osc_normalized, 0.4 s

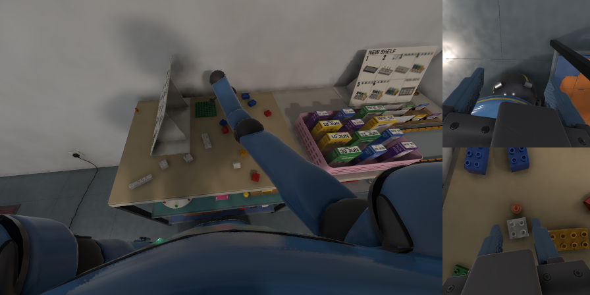R 765 -156 895, 22 -42 -88, -88 -47 0, 46. L 121 453 401, 0 0 -100, 98 -18 0, 94. Base. Camera 100 -8 1481, 54 -6 -84, -11 -99 0

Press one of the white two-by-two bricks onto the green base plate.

[-0.003, 0.002, -0.123, 0.014, -0.001, -0.001, 0.02, 0.000, 0.000, 0.000, 0.000, 0.000, 0.000, -1.00, 0.000, 0.000, 0.000]
